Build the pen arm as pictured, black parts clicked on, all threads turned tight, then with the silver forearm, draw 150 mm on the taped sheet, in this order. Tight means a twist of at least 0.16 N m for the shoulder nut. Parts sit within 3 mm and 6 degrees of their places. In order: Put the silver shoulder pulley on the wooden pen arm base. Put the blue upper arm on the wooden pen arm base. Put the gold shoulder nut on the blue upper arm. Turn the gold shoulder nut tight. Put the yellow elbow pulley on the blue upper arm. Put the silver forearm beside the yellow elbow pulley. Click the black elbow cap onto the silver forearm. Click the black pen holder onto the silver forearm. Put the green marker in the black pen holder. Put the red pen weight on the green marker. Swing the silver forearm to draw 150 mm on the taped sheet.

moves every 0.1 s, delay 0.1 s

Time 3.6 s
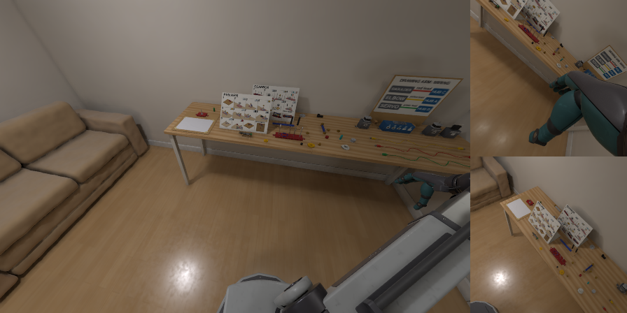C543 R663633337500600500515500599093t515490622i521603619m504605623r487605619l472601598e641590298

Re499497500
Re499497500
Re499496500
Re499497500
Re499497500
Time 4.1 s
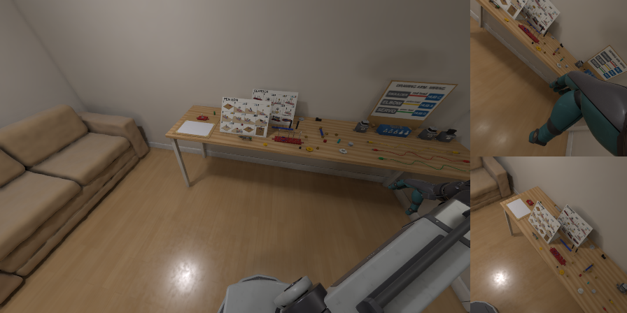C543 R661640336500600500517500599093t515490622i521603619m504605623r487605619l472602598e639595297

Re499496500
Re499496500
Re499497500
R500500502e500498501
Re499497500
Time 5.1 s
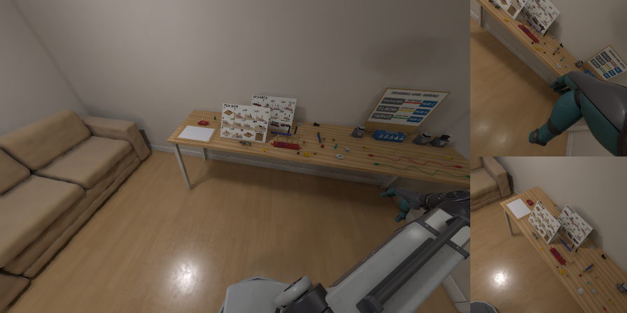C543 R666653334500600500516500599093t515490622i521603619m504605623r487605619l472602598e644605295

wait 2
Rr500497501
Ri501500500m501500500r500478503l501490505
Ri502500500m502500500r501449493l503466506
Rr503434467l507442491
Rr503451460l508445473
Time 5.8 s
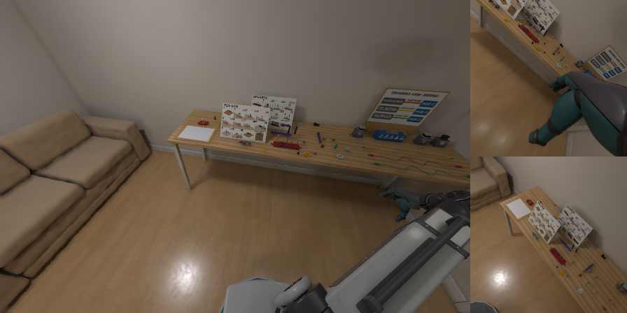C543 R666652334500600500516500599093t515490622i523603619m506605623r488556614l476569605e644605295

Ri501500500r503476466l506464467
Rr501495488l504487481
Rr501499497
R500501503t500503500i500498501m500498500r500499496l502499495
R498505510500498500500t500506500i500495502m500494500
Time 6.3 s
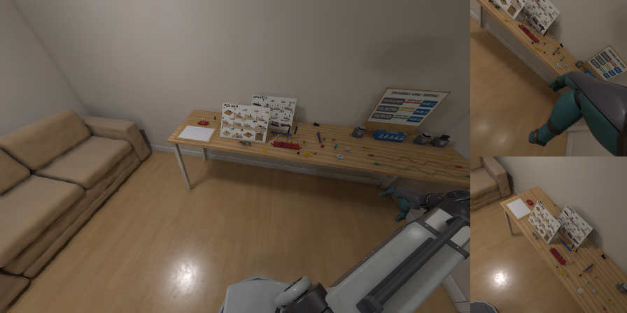C543 R666653334500600500516500599093t515491622i524603619m506605623r491532582l481533574e644605295

R496511519500497500500t500509500i500492502m500491500l501499496
R494517530499495500500t500510500i500491503m500489500
R493522538499494500500t500507501i500498501m500497501r500499498
R492523540500494500500t499500500i500496501m501500500r500500499
R492521536501495500500t500501500m501498500
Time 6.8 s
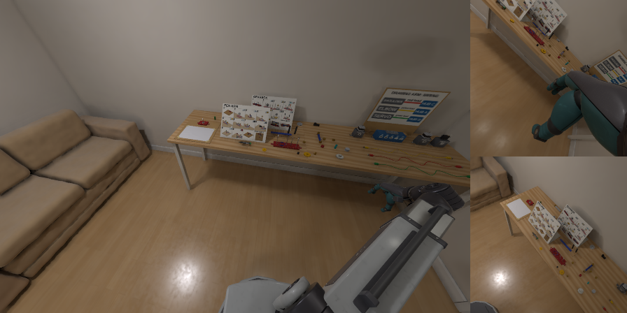C543 R663662349500600499507501600079t515502623i524595622m506596624r491531578l482532570e645612308

R494516527501496500500t500509500i500496501m500495500r500500499l501500500
R496511518t501527498i499489501m500486499r500499496l501500497
R498505509t502539493i499481501m499480497l502499496
Rt500492500i500502500m500502500r500500501l500501501
Rt499479501i501509499
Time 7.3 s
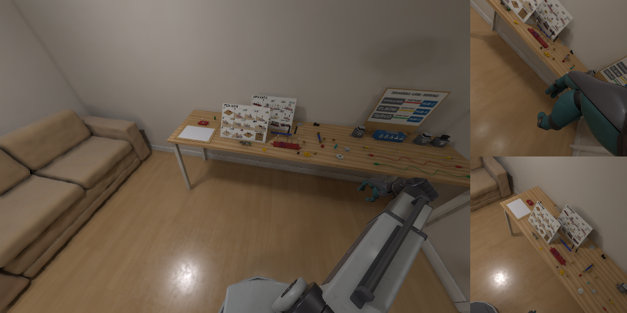C543 R661667357500600500503500600035t516529620i523580624m506579622r491531576l482531567e645617315

Rl500501502
Rm500505500l500500502
B501500500
B505501500
B510501500
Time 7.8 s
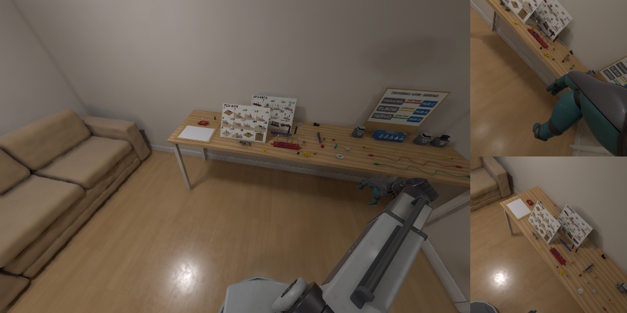C543 R661666357500600500504500600073t515503622i524591622m506592623r491531579l481532571e645617315

Rr500500499 B516502500
B522503499
B528504499
B533504499
B537505500
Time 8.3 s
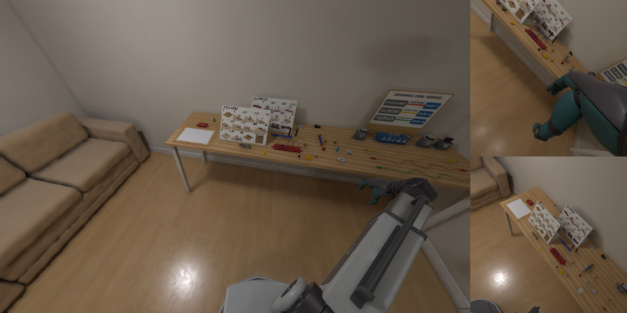C543 R661666365500600500503500600074t515503622i524592622m506592623r491531578l481532571e644616323

B542506500
B547506499
B552507499
B556507499
B560508499
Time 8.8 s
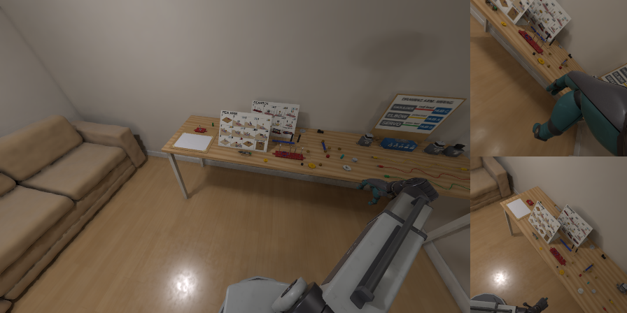C542 R660667362500600500504500600074t515503622i524592622m506592623r491531578l481532571e643618320

B563508499
B566509499
B568509499
B570509499
B572509498
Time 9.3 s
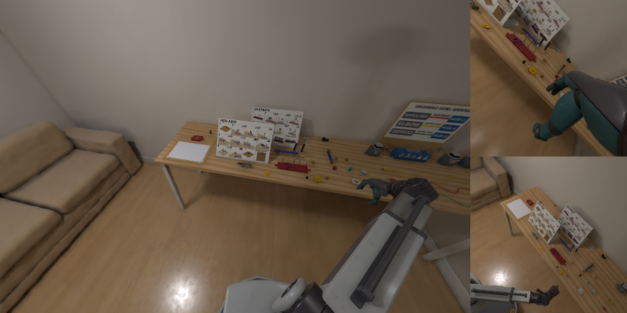C543 R662666364500600500504500600074t515503622i524592622m506592623r491531578l481532571e645616322

R500500501 B574510498
B575510499
B575510499
B575510499
B574510499
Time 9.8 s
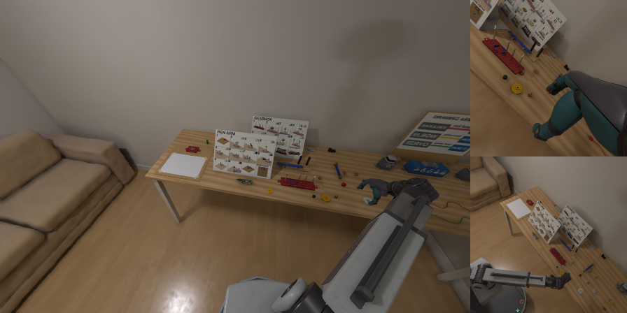C543 R660667366500600500503500600074t515503622i524592622m506592623r491531578l481532571e643617324

B573510499
B572509498
B570509498
B568509499
B566509499
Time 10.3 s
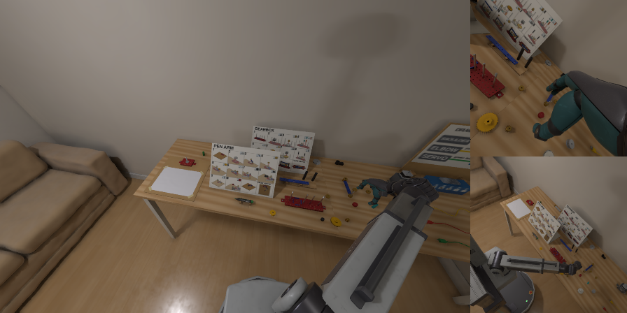C543 R659668365500600500504500600074t515503622i524592622m506592623r491531578l481532571e642618323

B563508499
B559508499
B555507499
B551507499
B546506499
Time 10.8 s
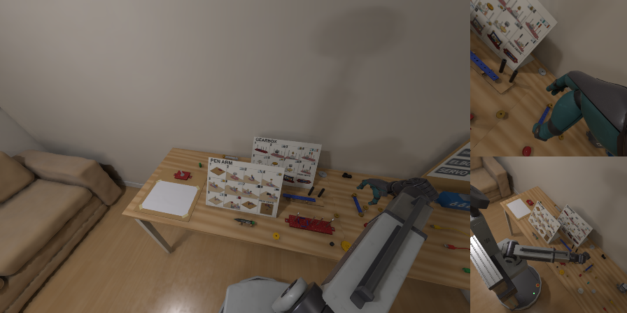C543 R664666365500600500503500600074t515503622i524592622m506592623r491531578l481532571e647616322

B542506499
B537505500
B532504500
B526503500
B521503499
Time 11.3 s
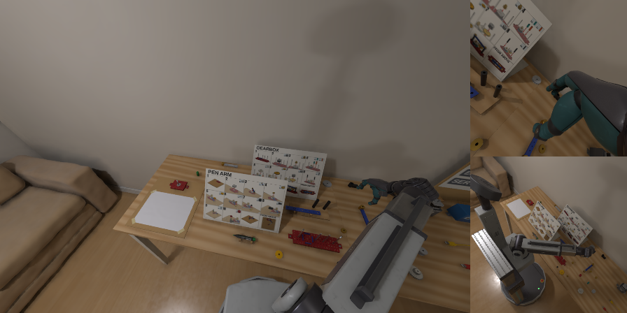C544 R660671360500600500504500600074t515503622i524592622m506592623r491531578l481532571e643621317

B516502499
B510501500
hold
hold
hold
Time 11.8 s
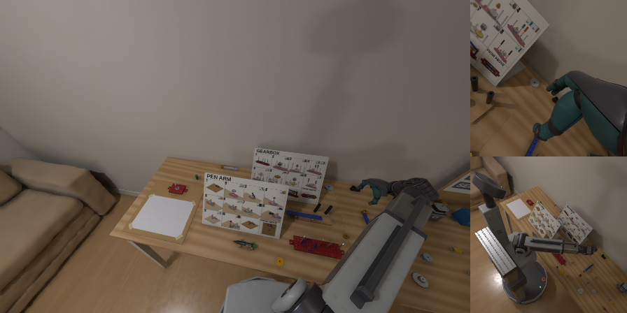C543 R660664363500600500503500600074t515503622i524592622m506592623r491531578l481532571e643614320

hold
hold
R499506509500499500500
R499513519500498500500
R499520533500497500500
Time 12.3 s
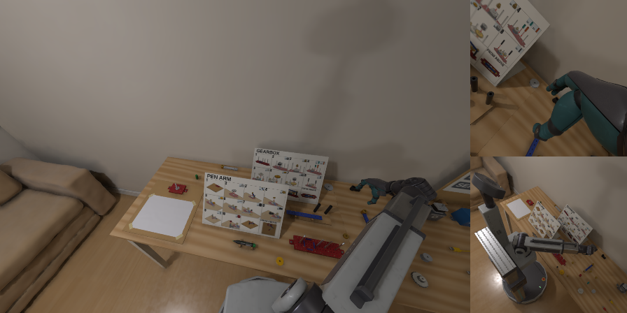C543 R659667367499600500501500600074t515503622i524592622m506592623r491531578l481532571e644616324

R498525544500496500500
R498530553500495500500
R498533557501494500500
R499535557501493500500
R499535556501493499500
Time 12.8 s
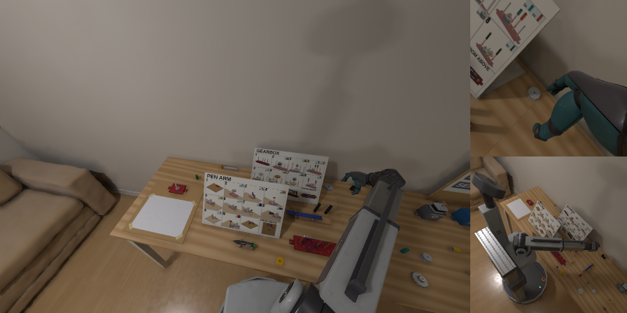C543 R658682392499600500492500600074t515503622i524592622m506592623r491531578l481532571e648629348

R499535550501493499500
R499535542500494499500
R500530526500496500500
R499523512501498500500
R500512502
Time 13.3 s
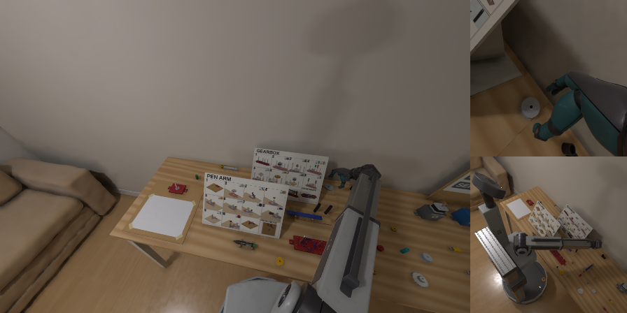C543 R658698410500600500483500599074t515503622i524592622m506592623r491531578l481532571e651643365

hold
hold
hold
R500500501
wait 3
R497506501
R495513501
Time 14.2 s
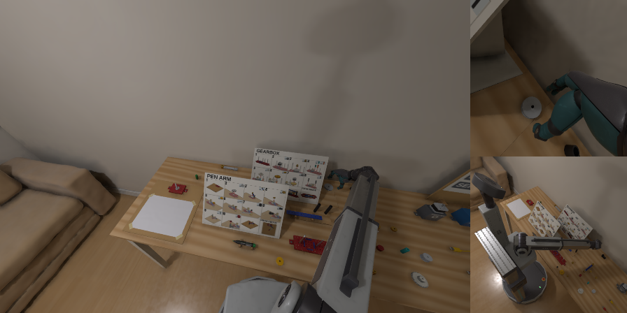C543 R658700410500600500483500599074t515503622i524592622m506592623r491531578l481532571e650645365

R493518501
R492520502
R494519502
R497514501
R499508500
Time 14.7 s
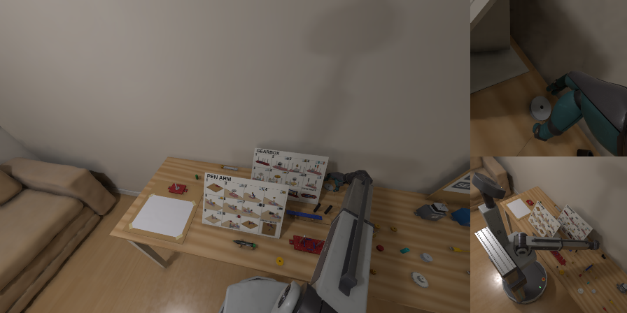C543 R655709410500600500483500599074t515503622i524592622m506592623r491531578l481532571e648653365

hold
hold
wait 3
R500501501
R500503501
R500504501
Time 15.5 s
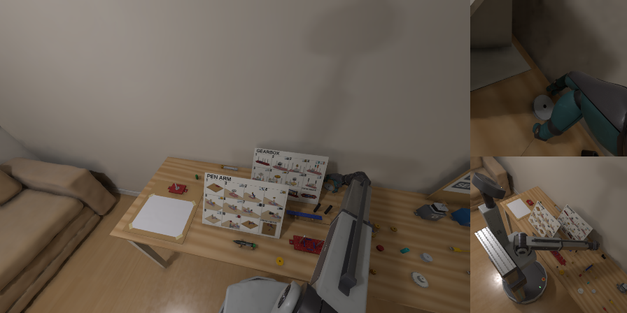C543 R655711410500600500483500599074t515503622i524592622m506592623r491531578l481532571e648654365

R500503500
R500503500
R500503500
R500503501
R500503501
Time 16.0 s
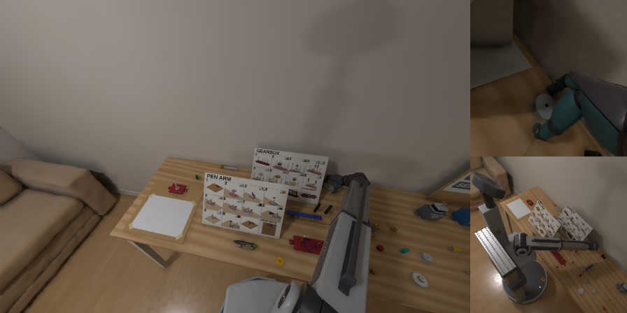C543 R655712410500600500483500599074t515503622i524592622m506592623r491531578l481532571e648656365

R500504501
R500500501
hold
hold
R500500500
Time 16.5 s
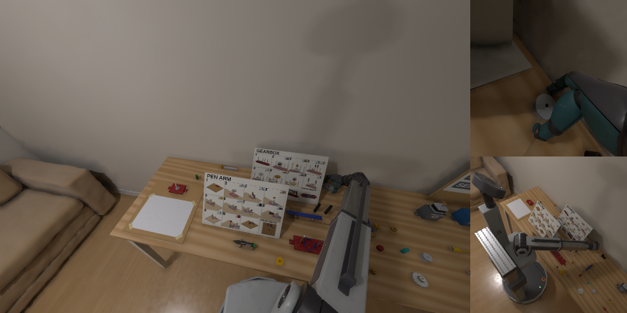C543 R655712410500600500483500599074t515503622i524592622m506592623r491531578l481532571e648655366

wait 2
Rt501500500
Rt500502500i500498500m500499500
R501500500t500505500i500495501m500495500
Ri500495501
R500500501t500504500i500493500m500495500
Rt500503500i500496500m500495500
Rm500495500
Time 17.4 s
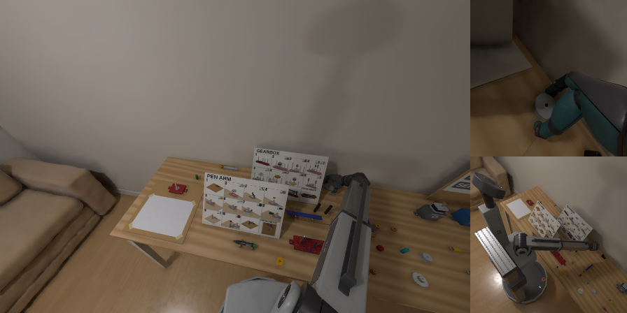C543 R655712410500600500483500599062t515508622i524584623m506586623r491531578l481532571e648656365

Rt500503500i500497500m500495500
Rt500503500i500496500m500495500
Rt500504500m500495500
Rt500504500i500496500m500494500
Rt500504500i500496500m500494500
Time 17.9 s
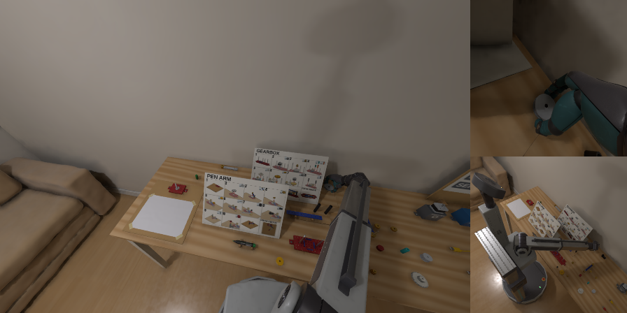C543 R655712410500600500483500599052t515512622i524579623m506578623r491531578l481532571e648655365

Rt500504500i500496500m500494500
Rt500499500i500495500m500500499
Ri500494500
Rt500506499i500498500m500496499l501500500
Rt501514498i499496499m500492499r500499496l501500497
Rt501520496i499493499m500490498l502499496
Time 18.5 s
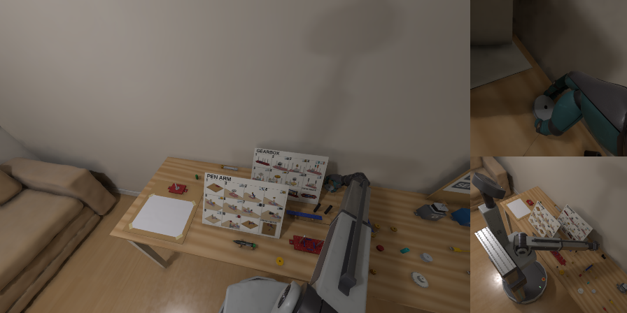C543 R655712410500600500483500599048t515513622i524575623m506576623r491531578l482532570e648655365

Ri499491499m500490498r500499496
Rm500489497r500499496l502500496
Rt501517497i499490499m500488497r500499496l502500496
Rr500499496
Rr500499496l501499496
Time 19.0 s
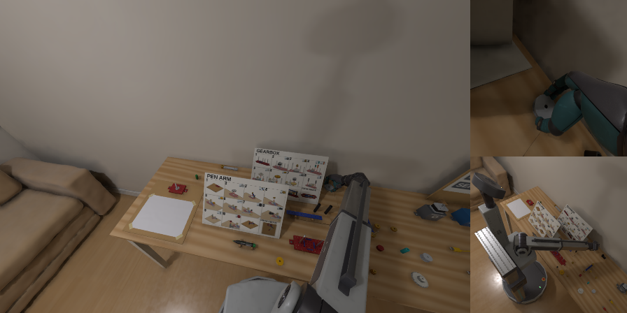C543 R655712410500600500483500599046t515514622i524575623m506576623r492530572l484531563e648656365

hold
R500499500i499491499r500499496l500499496
R500492500r500499496l500500497
R500483500
R499473500r500500496
R498465499500499500500
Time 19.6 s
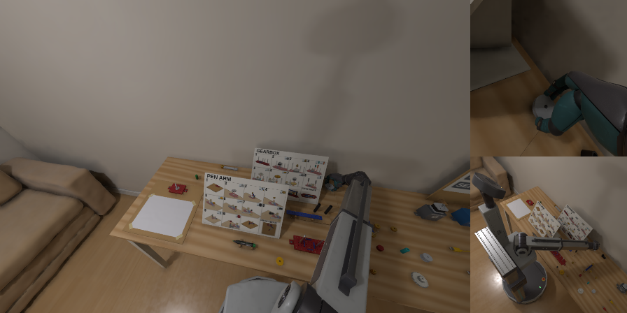C543 R655707410500600500483500599046t515514622i524575623m506576623r492528567l483530558e648650365

R497452499
R496443497499499501500
R492437495499499501500r500500497l501501500
R487435493500499501500
R480437490500498501500
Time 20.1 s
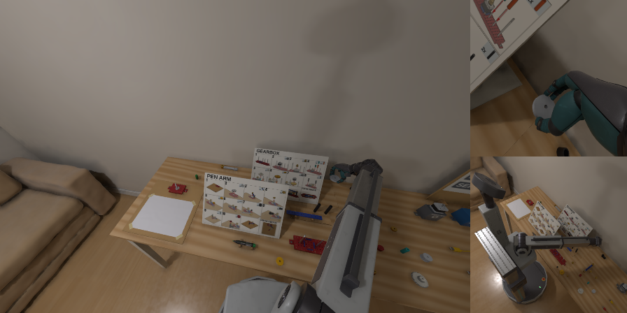C543 R652680408499600500481500598046t515514622i524575623m506576623r492528565l483531557e645625363

R474440487
R466446484
R457454482500498501500
R448466481
R441476482499498501500
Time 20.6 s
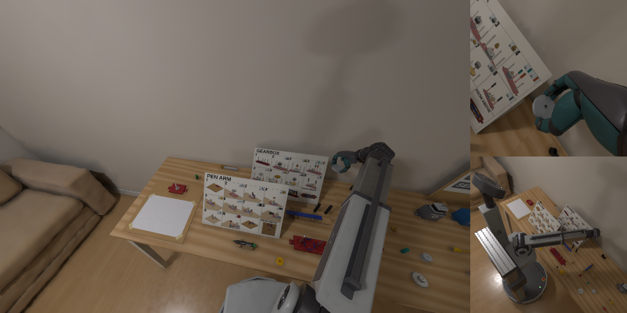C543 R635652401499600501479499598046t515514622i524575623m506576623r492528565l484531556e628603353

R436487484499498501500
R434494487
R433500492500498501500
R432503496
R432504501499498502500
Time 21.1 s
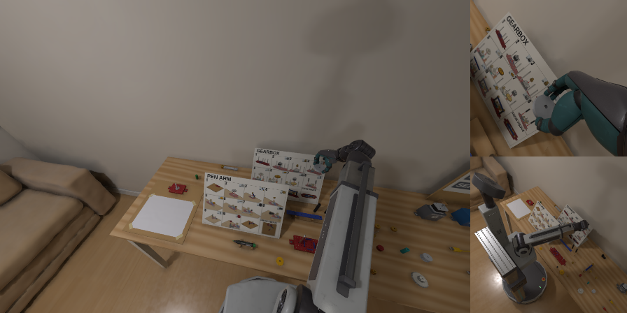C543 R602647393499600500476500597046t515514622i524575623m506576623r492528565l484531556e598600345

R433505504499498501500
R433506508500497501500
R433506510
R434507512500498501500
R434508513500498501500
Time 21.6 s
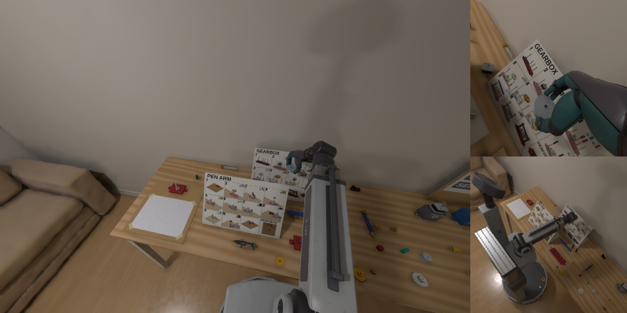C543 R567649396498600500473500596046t515514622i524575623m506576623r492528565l484531556e570603347

R434508515500497501500
R435508515500497501500
R435509515500497501500
R435510515
R435511515501498501500
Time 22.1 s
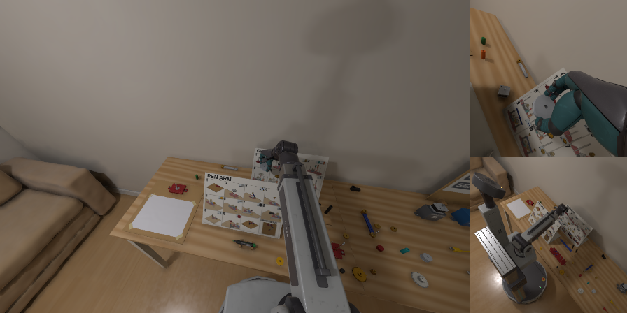C543 R532654402498600499468501595046t515514622i524575623m506576623r492528565l484531556e544606354

R435512513501497501500
R435512512500497501500
R435513511500497501500
R435514510500497501500
R435514508501497501500
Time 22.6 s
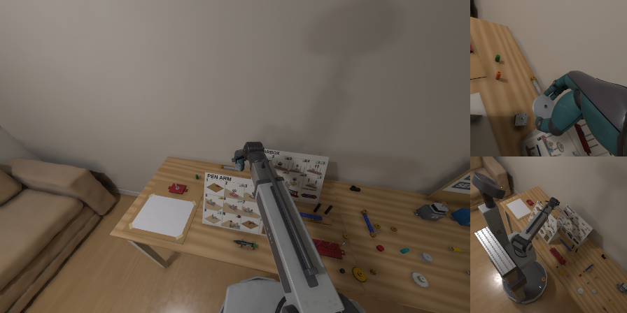C543 R498660408498600499464501593046t515514622i524575623m506576623r492528565l484531556e517611361

R434515506501497501500
R435516505501497500500
R435517503500497500500
R435517501500497501500
R435518499500497501500
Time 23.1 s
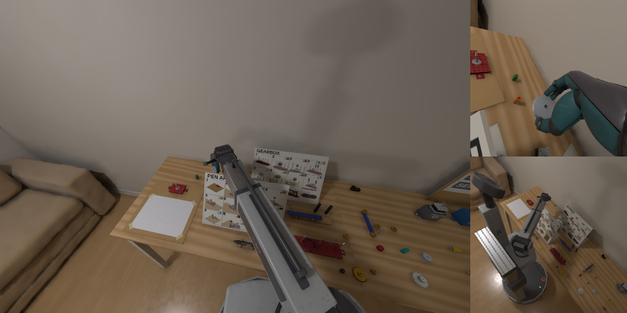C543 R464668409499600499459500591046t515514622i524575623m506576623r492528565l484531556e488618364

R436519498500497500500
R436520497500497500500
R436520496501497501500
R437522495501496501500
R438522494500496500500
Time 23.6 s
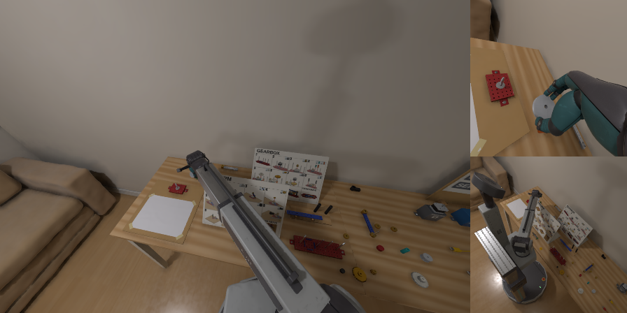C543 R431678407500600500454500589046t515514622i524575623m506576623r492528565l484531556e460627365

R443524493500497500500
R451524494500497500500
R467521496
R482518498
R494510499
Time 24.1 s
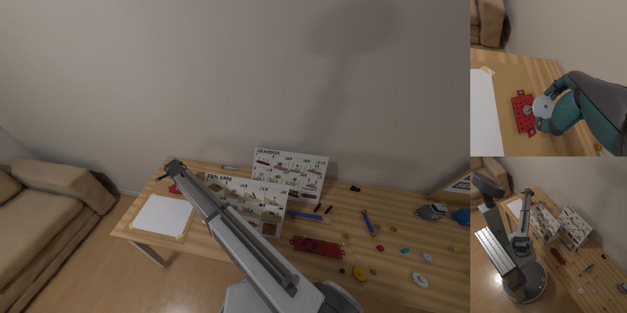C543 R406690403501600500450501587046t515514622i524575623m506576623r492528565l484531556e440637364

R498503500
hold
R501500501
hold
hold
hold
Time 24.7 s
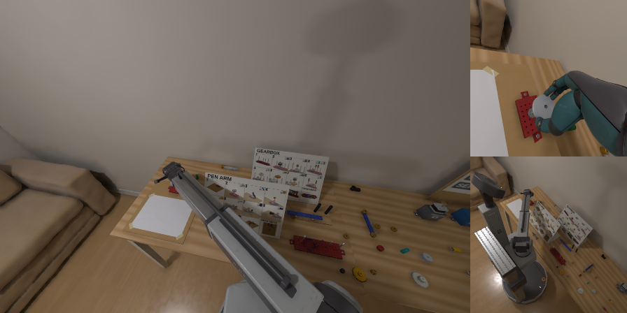C543 R405692403500600500450500587046t515514622i524575623m506576623r492528565l484531556e440638364

hold
hold
R502499501
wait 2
R501499501
hold
R501500501
R501504501500499499500
R500508502
R500510502500500499500
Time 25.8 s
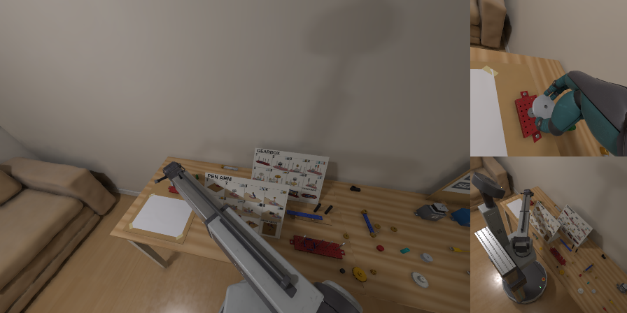C543 R405693404501600500449501586046t515514622i524575623m506576623r492528565l484531556e440639365

R500508501
R501504501
R501501501
hold
hold
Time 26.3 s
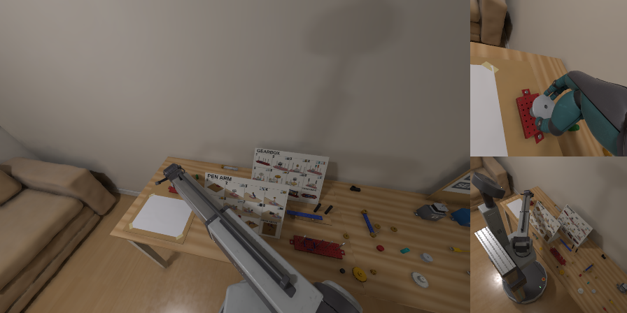C543 R405696404502600500450501586046t515514622i524575623m506576623r492528565l484531556e439641365

hold
R501501500
R501504500
R501506501
R501506501
R501505501
R501505500
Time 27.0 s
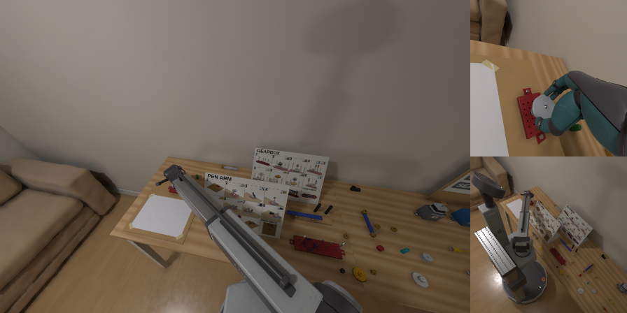C543 R405699404502600500450501586046t515514622i524575623m506576623r492528565l484531556e439644365

R501505500
R501506500
R501506501
R501505501
R501505501
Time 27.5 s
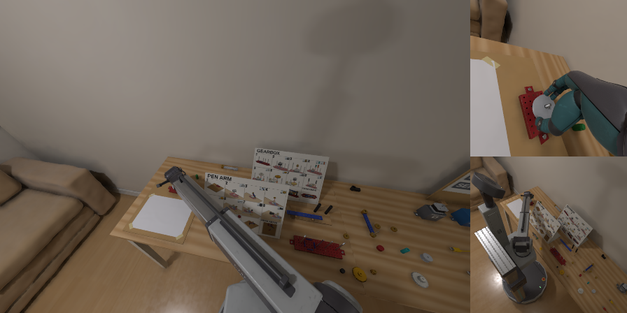C543 R405702404502600500450501586046t515514622i524575623m506576623r492528565l484531556e439646365

R501505500
R501505500
R501505500
R501506501
R501506501
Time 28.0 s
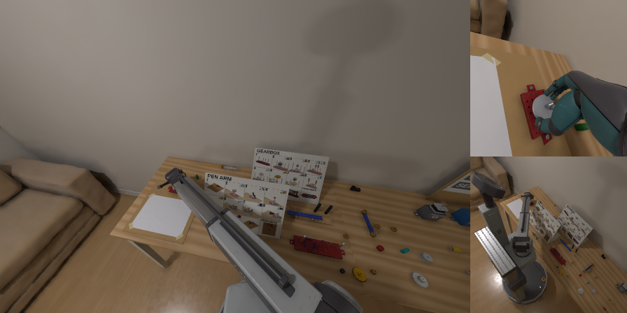C543 R405705404502600500450501586046t515514622i524575623m506576623r492528565l484531556e439649365

R501505500
R501504500
R501503501
hold
hold
